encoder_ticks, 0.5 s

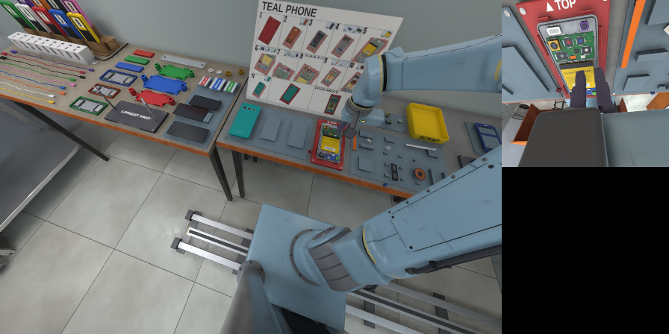R joints 44 16 58 120 -34 61 2, 436 32 877, 0 0 -100, 9 -100 0, 13. Torso joints 341. Base. Camera 1 204 1309, 44 14 -89, 31 -95 0
2554,2228,2711,3418,1665,2746,2066,13,341,0,0,2048

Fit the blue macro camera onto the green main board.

2819,2051,2676,3554,1879,2676,1545,13,342,0,0,2048
